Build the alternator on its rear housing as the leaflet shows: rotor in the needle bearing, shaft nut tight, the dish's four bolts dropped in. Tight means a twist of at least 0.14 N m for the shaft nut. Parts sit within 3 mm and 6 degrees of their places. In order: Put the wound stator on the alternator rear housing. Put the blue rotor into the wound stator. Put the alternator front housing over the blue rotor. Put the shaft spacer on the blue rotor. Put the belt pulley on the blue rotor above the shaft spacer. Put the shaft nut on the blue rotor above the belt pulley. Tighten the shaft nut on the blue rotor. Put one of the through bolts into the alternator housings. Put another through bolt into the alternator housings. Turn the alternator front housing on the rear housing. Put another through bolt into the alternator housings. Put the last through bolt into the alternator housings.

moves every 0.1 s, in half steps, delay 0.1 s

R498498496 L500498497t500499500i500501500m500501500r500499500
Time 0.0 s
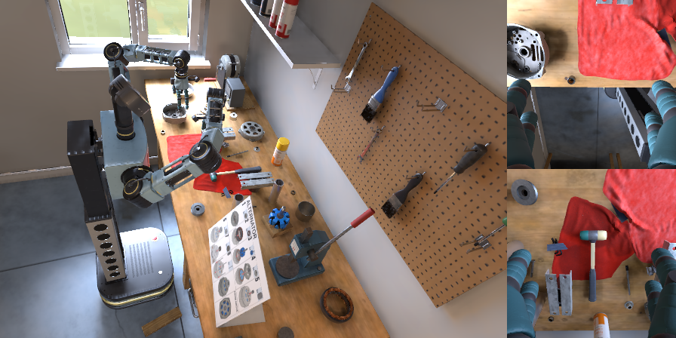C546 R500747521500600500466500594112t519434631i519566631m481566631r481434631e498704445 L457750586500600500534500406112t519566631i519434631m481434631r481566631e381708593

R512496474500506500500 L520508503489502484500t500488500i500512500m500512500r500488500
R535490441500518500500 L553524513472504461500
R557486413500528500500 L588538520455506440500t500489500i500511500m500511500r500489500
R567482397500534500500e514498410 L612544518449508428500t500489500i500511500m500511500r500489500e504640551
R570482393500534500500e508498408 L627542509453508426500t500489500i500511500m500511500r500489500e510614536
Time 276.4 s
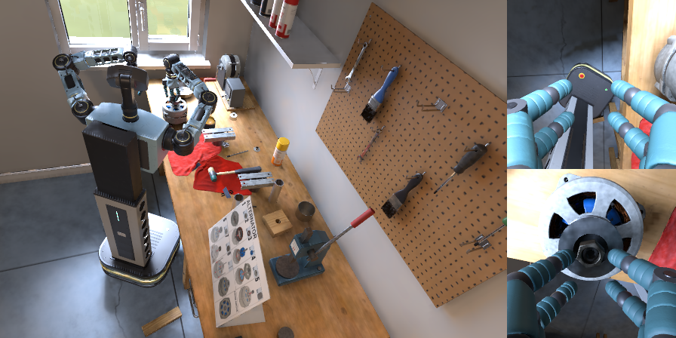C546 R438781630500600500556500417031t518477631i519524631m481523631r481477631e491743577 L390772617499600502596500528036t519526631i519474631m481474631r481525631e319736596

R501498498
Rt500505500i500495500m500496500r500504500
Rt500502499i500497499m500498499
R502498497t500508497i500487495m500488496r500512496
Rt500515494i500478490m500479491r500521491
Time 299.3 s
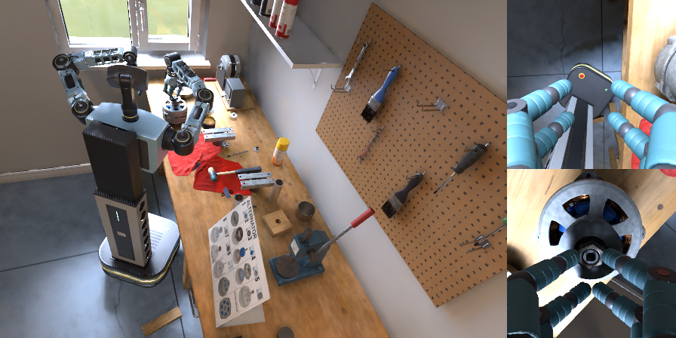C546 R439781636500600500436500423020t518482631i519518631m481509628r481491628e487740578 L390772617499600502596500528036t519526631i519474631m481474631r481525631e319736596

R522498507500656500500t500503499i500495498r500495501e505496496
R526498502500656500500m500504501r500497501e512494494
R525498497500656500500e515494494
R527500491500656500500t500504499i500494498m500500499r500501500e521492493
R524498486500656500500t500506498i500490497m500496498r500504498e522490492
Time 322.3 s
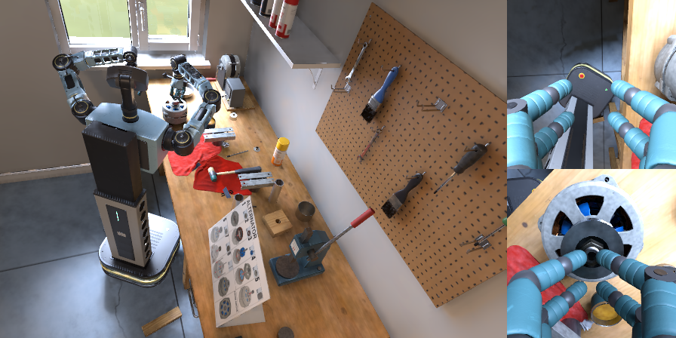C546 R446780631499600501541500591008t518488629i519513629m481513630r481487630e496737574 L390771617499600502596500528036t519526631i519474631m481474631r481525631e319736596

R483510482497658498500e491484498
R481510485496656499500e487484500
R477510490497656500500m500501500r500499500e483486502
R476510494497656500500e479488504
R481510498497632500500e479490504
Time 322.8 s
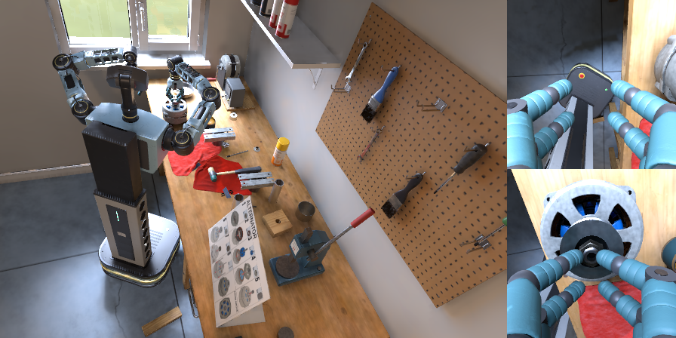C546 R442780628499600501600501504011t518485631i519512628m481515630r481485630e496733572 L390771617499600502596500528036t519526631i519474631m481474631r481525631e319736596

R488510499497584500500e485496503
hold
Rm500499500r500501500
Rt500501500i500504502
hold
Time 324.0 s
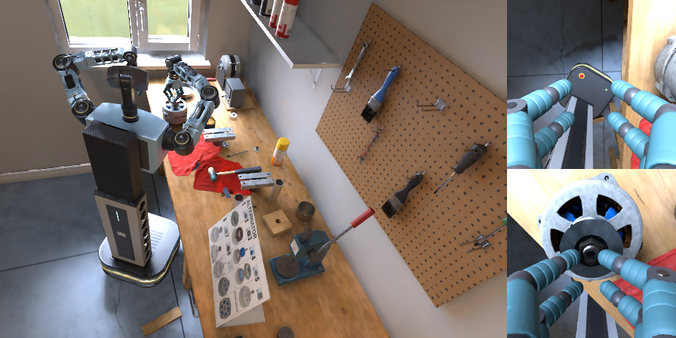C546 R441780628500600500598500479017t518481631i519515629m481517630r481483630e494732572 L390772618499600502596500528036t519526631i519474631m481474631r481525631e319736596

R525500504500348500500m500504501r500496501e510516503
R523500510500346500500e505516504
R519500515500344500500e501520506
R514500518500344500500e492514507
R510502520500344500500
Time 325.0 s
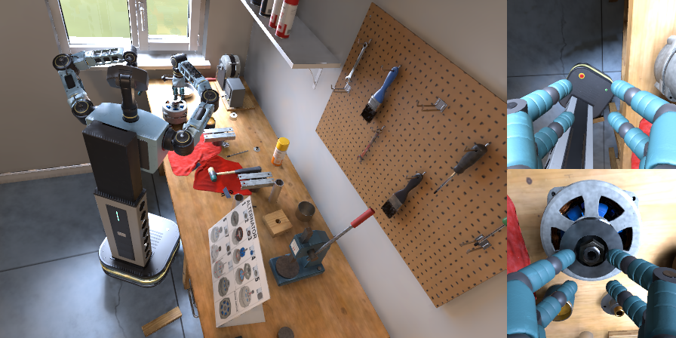C546 R446780635499600499462500592029t518477631i519522631m481523631r481477631e493738575 L390771617499600502596500528036t519526631i519474631m481474631r481525631e319736596

R481500511503344500500
R479500507500344500500e473508509
R476502502501344498500e473502509
R477500497500346500500e478502506
R477500490502346501500e485504506
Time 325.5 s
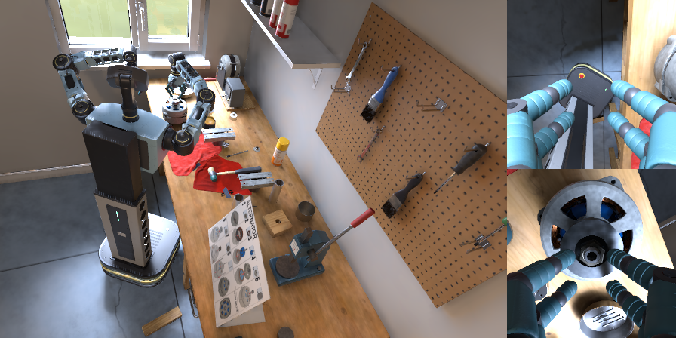C546 R443780637500600500400500507029t518477631i519522631m481523631r481477631e488740577 L390771617499600502596500528036t519526631i519474631m481474631r481525631e319736596

R480500487502346501500e492506504
R482500481502344501500e499508502
R487500477502344501500e504508501
R492500474500344500500e507508501
R496500472500344500500e515508497
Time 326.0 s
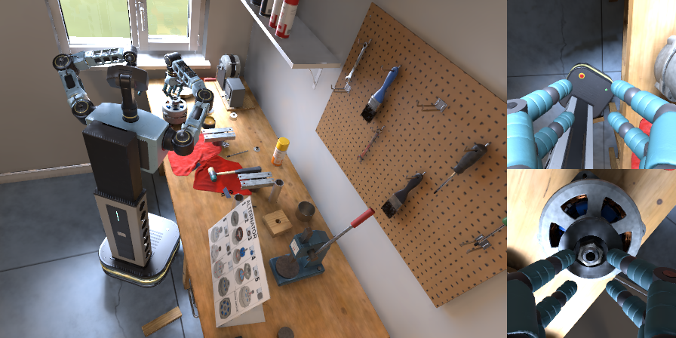C546 R438781635499600500449499414029t518477631i519522631m481523631r481477631e487741578 L390772617499600502596500528036t519526631i519474631m481474631r481525631e319736596

R501500473502344501500e517508498
R505500474502352501500e520508497
R506500482500394500500
R506498489500442500500
R502498494500478500500
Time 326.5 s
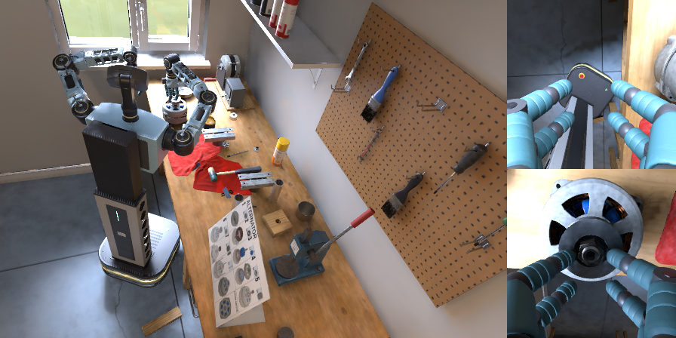C546 R438781630500600500548500412029t518477631i519522631m481523631r481477631e491742577 L390771617499600502596500528036t519526631i519474631m481474631r481525631e319736596

hold
hold
hold
R502500497t500504501i500496501m500494500r500506500
hold
Rt500505500
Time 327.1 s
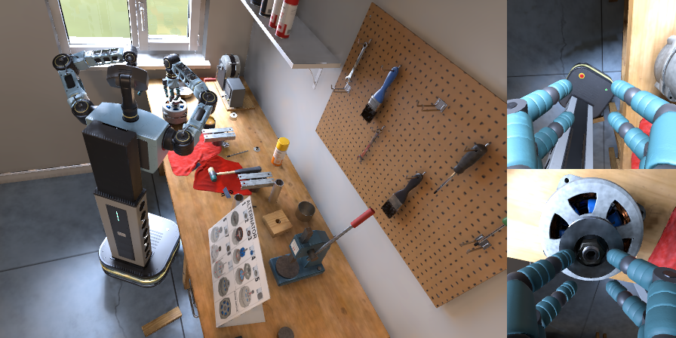C546 R438781630500600500556500417028t518477631i519522631m481523631r481478631e491742577 L390772617499600502596500528036t519526631i519474631m481474631r481525631e319736596

Rt500503499i500497499m500496499r500504499
Rt500506498i500492497m500493497r500508497
Rt500505498m500493497r500507497
Rt500507498i500491497m500493497r500507497
Ri500493498m500496499r500504499
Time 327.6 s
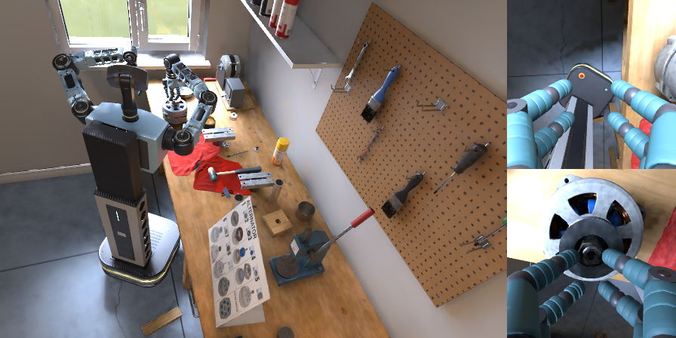C546 R438781630500600500556500417019t518482631i519517630m481514629r481487629e491742577 L390772617499600502596500528036t519526631i519474631m481474631r481525631e319736596

R500502500500526500500t500505499
R497508508500574500500i500496499m500498500
R496510515500618500500t500503500i500495499m500498500r500502500
R498512522500644500500i500496499e478496506
R507510523499654502500t500501500i500498500m500500501r500500501
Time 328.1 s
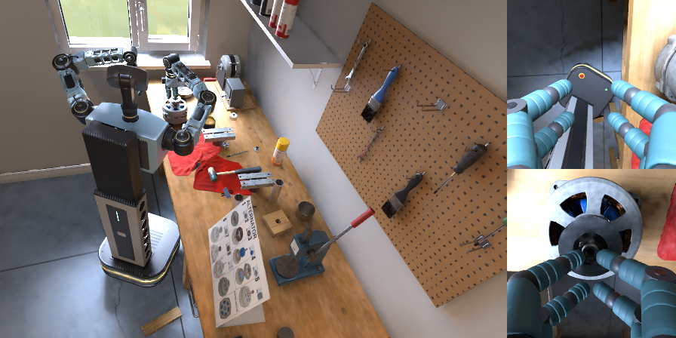C546 R437780631500600500528500404009t518486629i519512629m481509628r481491628e490742577 L389771617499600502596500528036t519526631i519474631m481474631r481525631e319736596

R513510523499656502500t501500500i500500501m500503501r500497501
R518510519499658502500t501499501i500502501m500504502r500496502
R521510516499658502500t501499501i500502501m500504501r500496501e493498502
R524510511499658502500i500502501m500504501r500496501e500496500
R525510507499658502500t501498502i500502501
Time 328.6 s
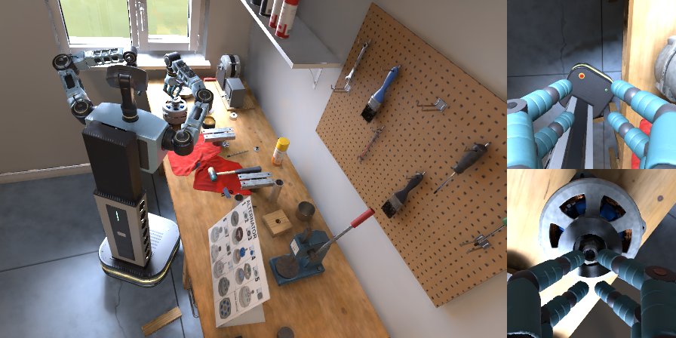C546 R439780636500600500428501430011t518486629i519514630m481511630r481489630e487741578 L389772617499600502596500528036t519526631i519474631m481474631r481525631e319736596

R527510501499658502500
R526510495499658502500t501498501i500501500
R526510490502658501500e528502494
R524510486502658501500e530496490
R520510480500656500500e529494489
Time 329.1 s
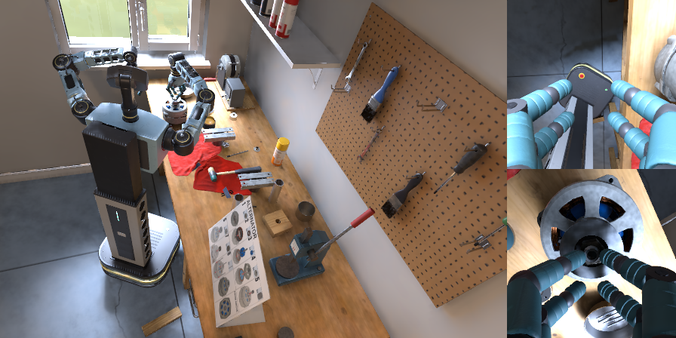C546 R444781637500600500406500533012t518487629i519516630m481514630r481486630e489740577 L390772617499600502596500528036t519526631i519474631m481474631r481525631e319736596

R517510478500656500500t500499501i500497499m500497499r500503499e530496488
R511508476500656500500t500500501i500495499m500495499r500505499e527494488
R507508475500658500500i500494499e524492488
R502508474500658500500m500497499r500503499e520492490
R497510475500658500500i500496500m500499500e513490493
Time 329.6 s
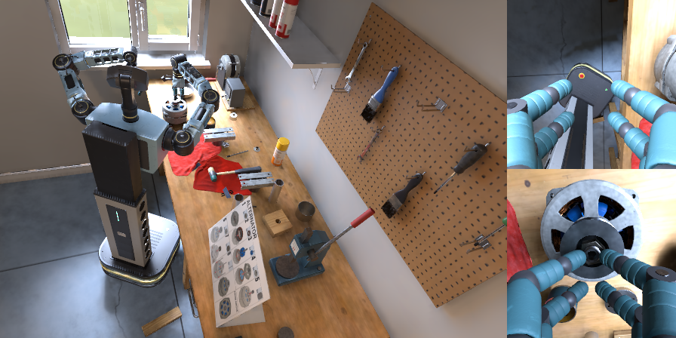C546 R447781633500600500487500599011t518487629i519515630m481511629r481490629e495738574 L390771617499600502596500528036t519526631i519474631m481474631r481525631e319736596

R491510475498658499500t500499501i500498500m500501501r500498501
R486510479498656499500i500499500m500503501r500497501
R482508481498656499500t501498501i500499500
R480508487498656499500m500503501r500497501e490486500
R476508492498658499500i499500500e483480499
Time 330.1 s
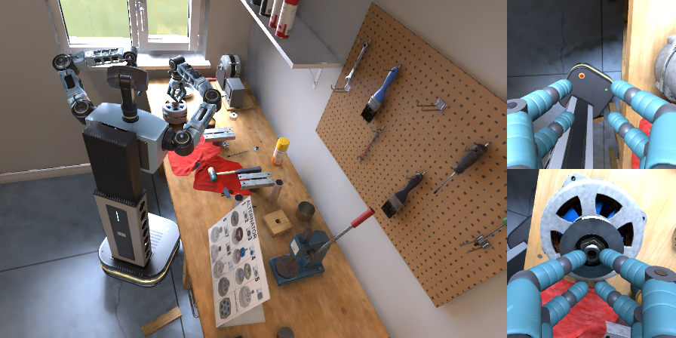C546 R445781629499600500583500556012t518487629i519515631m481512630r481489630e497736573 L390771617499600502596500528036t519526631i519474631m481474631r481525631e319736596

R476508499498658499500t500498502m500502501r500498501
R480506500498632499500
R487506500500584500500
Rm500501500r500499500
R500506497499514502500
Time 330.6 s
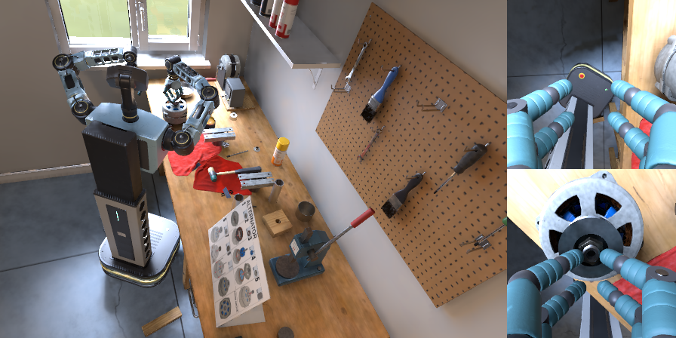C546 R440781628500600500593500463015t518485631i519516630m481514631r481486631e493732573 L389771617499600502596500528036t519526631i519474631m481474631r481525631e319736596

Rt500499500
hold
hold
R501500498t500501500
R504494498500492500500t500499500i500501500m500501500r500499500
R510494497500452500500t500497500i500504500m500503500r500497500
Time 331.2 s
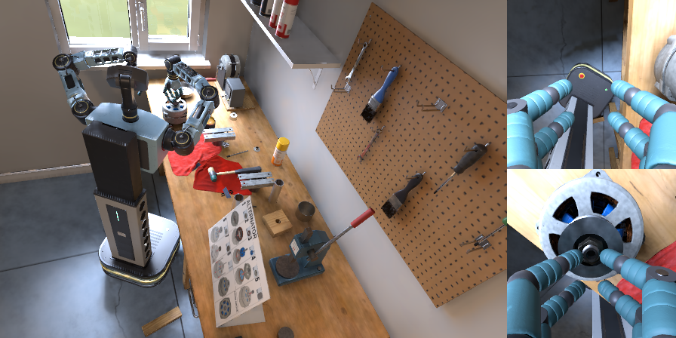C546 R440781628500600500590500457015t518484630i519516630m481514631r481486631e493732573 L390771617499600502596500528036t519526631i519474631m481474631r481525631e319736596

R518496493500406500500t500494500i500506500m500506500r500494500e510506500
R522498494500370500500t500493500i500506500m500508500r500492500
R524500498500352500500
R525502504500348500500
R522504507500354500500e508518503
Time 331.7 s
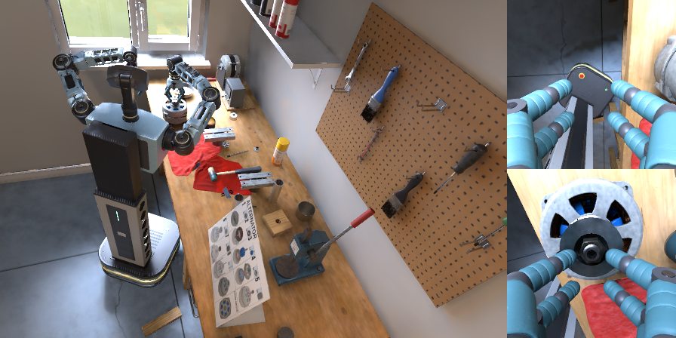C546 R443780628500600500598500518028t518478631i519522631m481521631r481479631e496734573 L390771617499600502596500528036t519526631i519474631m481474631r481525631e319736596

R515502507500394500500
hold
hold
R501498498500494500500
hold
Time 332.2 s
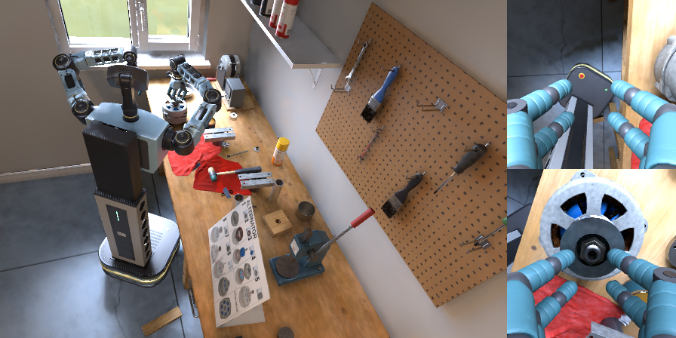C546 R446781630500600500565500576030t518477631i519523631m481523631r481477631e497736573 L390771617499600502596500528036t519526631i519474631m481474631r481525631e319736596

hold
hold
Rt500504500i500496500m500495500r500504500
hold
Rr500504500
Rt500504500i500496500m500495500r500504500
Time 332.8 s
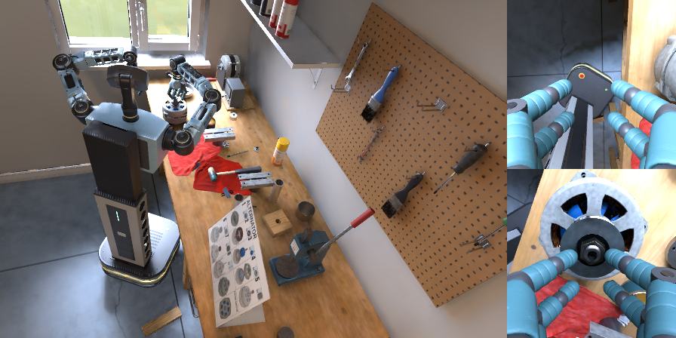C546 R446781630500600500564500577024t518480631i519520631m481519631r481480631e497736573 L390771617499600502596500528036t519526631i519474631m481474631r481525631e319736596

Rr500504500
Rt500499500i500500501m500499500r500501500
Rt500504499i500492498m500492498r500508498
hold
Rm500493498r500507498
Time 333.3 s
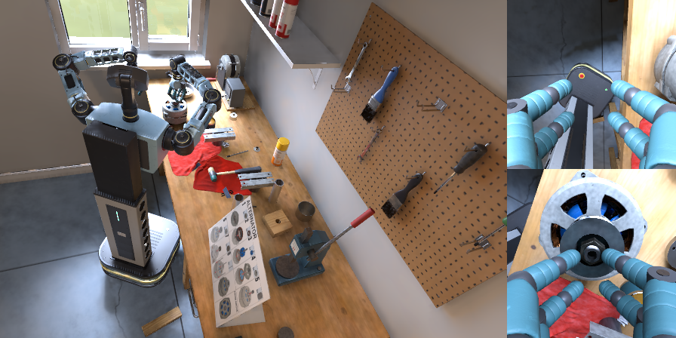C546 R446781630500600500564500577017t518483630i519516631m481514630r481485630e497736573 L390771617499600502596500528036t519526631i519474631m481474631r481525631e319736596

Rt500504499i500493498m500495498r500505498
Rt500505499i500492497m500495498r500505498
Rt500506499i500490497m500495498r500505498
R501506496t500506498i500489496m500495498r500505498
R501514496t500504499i500491498m500498500r500502500
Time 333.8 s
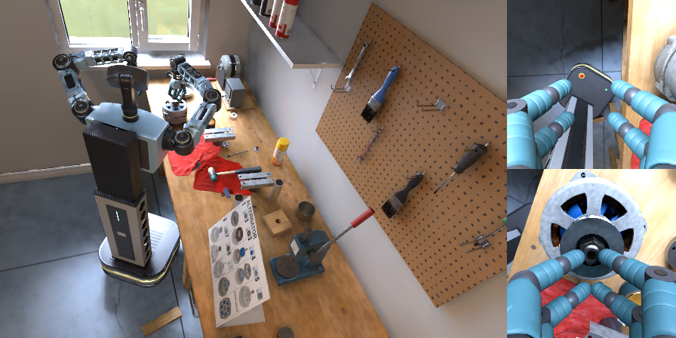C546 R446780630500600500564500576012t518486630i519514630m481507628r481493628e497736573 L390771617499600502596500528036t519526631i519474631m481474631r481525631e319736596

R500522497t500502500i500494499m500500501r500500501
R500530497t500501500i500496499m500502501r500498501
R501534498i500497499m500503501r500497501
Rt500499501i500498500m500504501r500496501
hold
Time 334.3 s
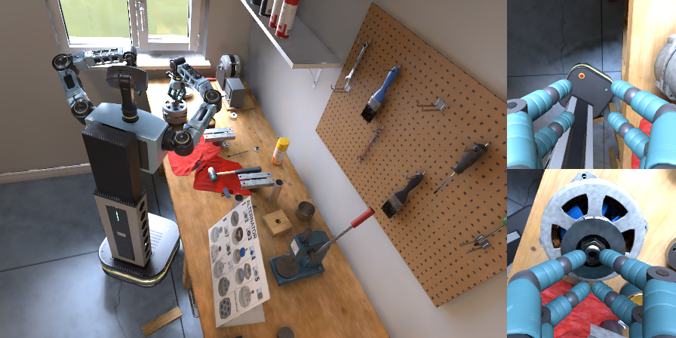C546 R446781629499600502565500576011t518488629i519515629m481508629r481491629e497737573 L390771617499600502596500528036t519526631i519474631m481474631r481525631e319736596

Rt500500501i500494500m500499500r500501500
Rt500503500i500490498m500494498r500505498
Rt500504499i500488497m500492497r500508497
R501532498495508496500t500504500r500506498
R496532495495548496500t500503500i500490498m500497499r500503499
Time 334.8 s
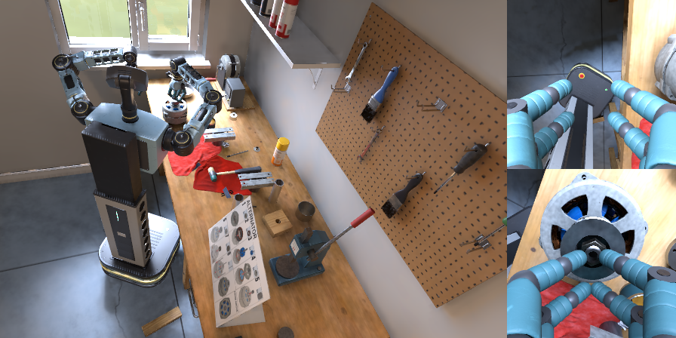C546 R446781629498600502565500576010t518488628i519514629m481506628r481493628e498737573 L390771617499600502596500528036t519526631i519474631m481474631r481525631e319736596

R489530491494596498500m500498499e493500502
R483530489494634498500e488494503
R479530491493652499500t501502500i500492499m500499499r500502499e484494505
R478530496493658499500e477492507
R479530501493650499500r500501500e474494508
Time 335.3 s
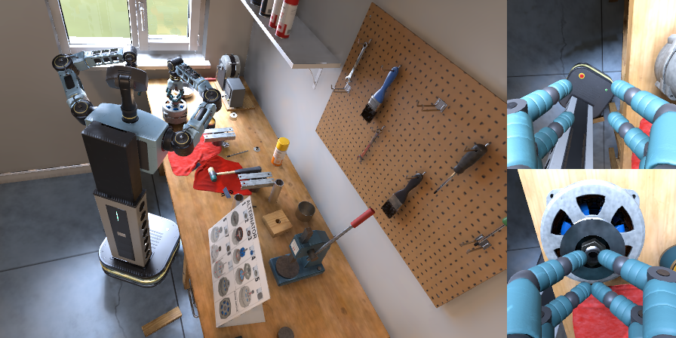C546 R442781628499600503599501512009t518488628i519514628m481507628r481493628e497735573 L390771617499600502596500528036t519526631i519474631m481474631r481525631e319736596

R486530502493608499500t500502501m500498499r500502499
R492530501493562499500t500503501i500491499m500496499r500503499
Rt500504500r500504498
hold
Rt500503500i500492499m500498499r500502499
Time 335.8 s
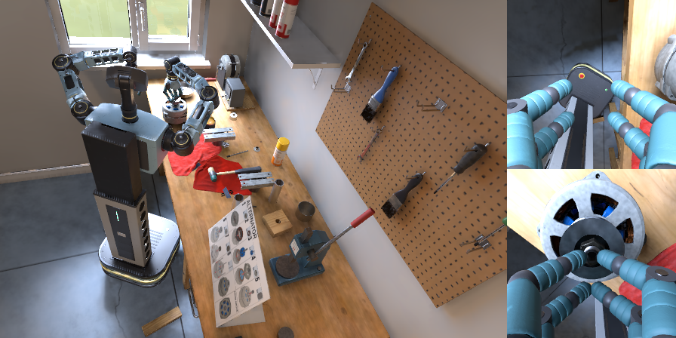C546 R440781628500600503589501455009t518488628i519513629m481506628r481493628e493732573 L389771617499600502596500528036t519526631i519474631m481474631r481525631e320736596

Rt500502500i500493499m500499499
Rt500501501i500494500r500501500
R504516498t500500501i500496500m500502500r500498500
R504496498493498502500t500495502i500503502m500508502r500492502
R507490498493472502500t500490502i500509502m500514502r500486502
R512492494496436502500t500489502i500511502m500515502r500486502
R516494492497404500500t500490502i500512502
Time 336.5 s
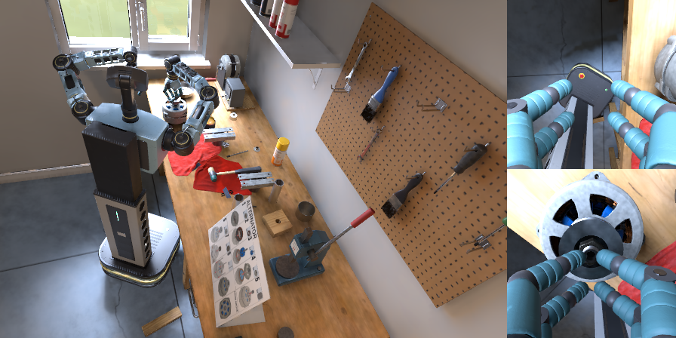C546 R440781629500600501591500457013t518485629i519514630m481512630r481487630e493732573 L390772618499600502596500528036t519526631i519474631m481474631r481525631e320736596

R519498492500388500500t500496501i500507501r500495501e513508500
R519500495500384500500t500499500i500502500
R520502500500382500500t500501500
R519502505500382500500
R518502509500382500500
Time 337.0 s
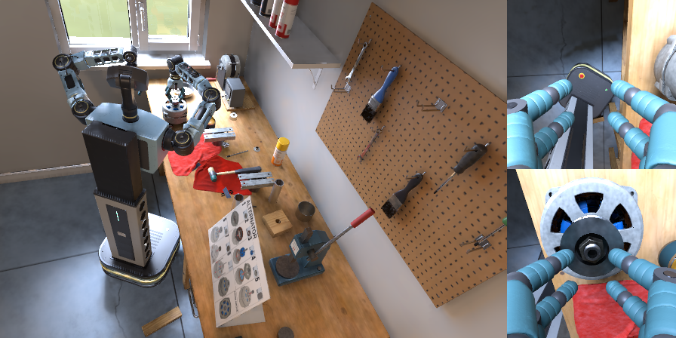C546 R443780628500600500595500530031t518476631i519524631m481523631r481477631e496734573 L390771617499600502596500528036t519526631i519474631m481474631r481525631e319736596

R514502505500408500500
R508502503500444500500
hold
hold
hold
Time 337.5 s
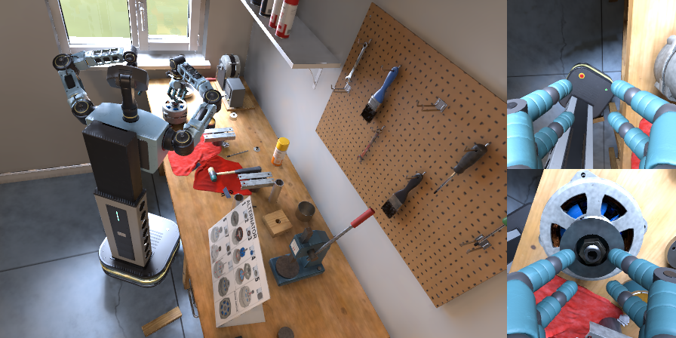C546 R446781630500600500564500577030t518477631i519524631m481523631r481477631e497737573 L390771617499600502596500528036t519526631i519474631m481474631r481525631e319736596

hold
Rt500505500i500495500m500496500r500505500
R501498496
Rt500505500m500496500r500505500e498494499
Rt500504500i500495500m500496500r500505500
Rm500496500r500503500
